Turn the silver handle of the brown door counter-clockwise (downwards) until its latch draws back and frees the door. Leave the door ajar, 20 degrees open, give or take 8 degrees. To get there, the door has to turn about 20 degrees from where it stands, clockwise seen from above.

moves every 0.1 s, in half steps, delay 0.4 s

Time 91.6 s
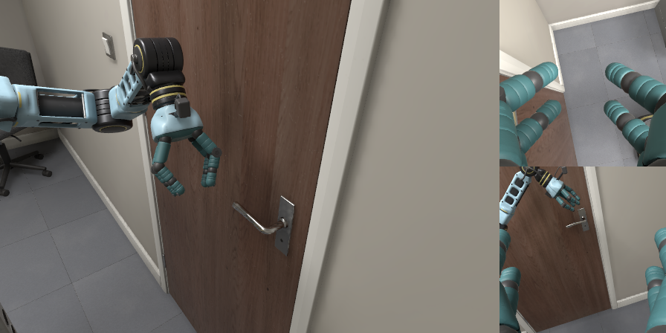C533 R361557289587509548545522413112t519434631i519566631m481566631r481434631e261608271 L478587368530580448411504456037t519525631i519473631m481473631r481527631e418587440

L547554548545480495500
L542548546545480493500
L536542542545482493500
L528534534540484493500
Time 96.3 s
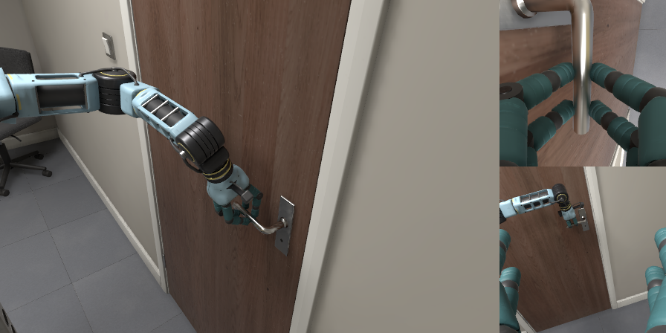C533 R361557289587509548545522413112t519434631i519566631m481566631r481434631e261608271 L501625395539590519428542445008t519512630i519487631m481487631r481512630e423573438

hold
L496498500493500494500
L496504501487500490500e479530519
L496514501477500481500
L496522501469500476500
L496526501462500470500
L498528501461500466500
L499530498461500466500
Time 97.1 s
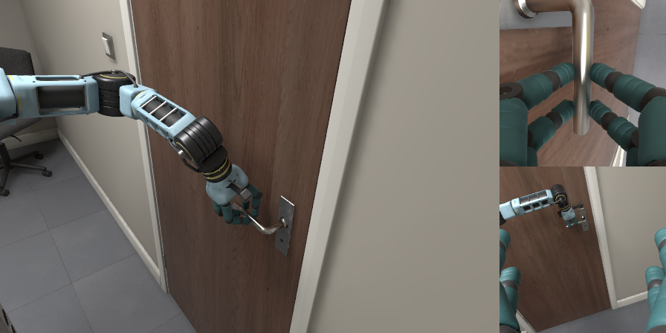C533 R361557289587509548545522413112t519434631i519566631m481566631r481434631e261608271 L501626395541590516429542443008t519512630i519487631m481486631r481512630e422575439

L500528496461500466500
L500526496462500470500
L500522496466500473500
L497516493474500478500
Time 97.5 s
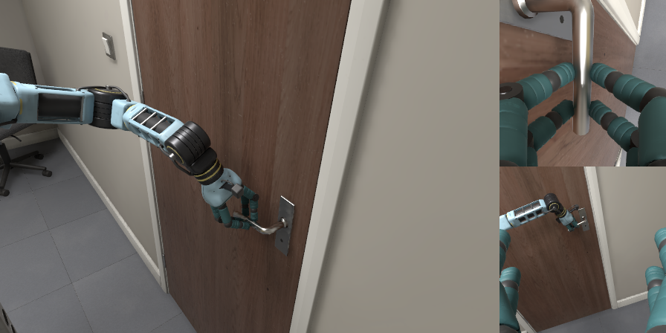C533 R361557289587509548545521413112t519434631i519566631m481566631r481434631e261608271 L501630395555584499436541435008t518512630i519487631m481487631r481512630e414587444

L492510490481502484500
L482504488490504491500
L472498483497506499500
L459490477509508507500
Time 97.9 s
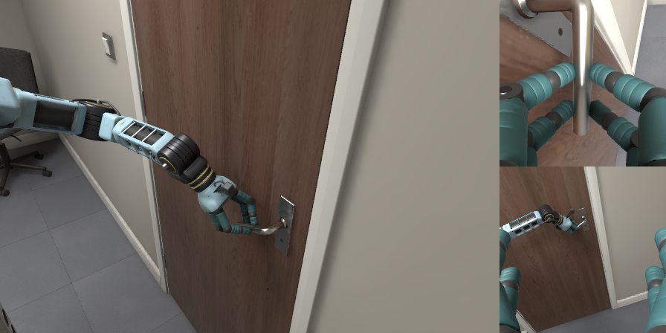C533 R361557289587509548545522413112t519434631i519566631m481566631r481434631e262608271 L502634394566573485442538428008t518512630i519487631m481486631r481512630e403598447

L447482474518510514500
L434474468528512521500
L426470465534514525500
L420468461538516526500
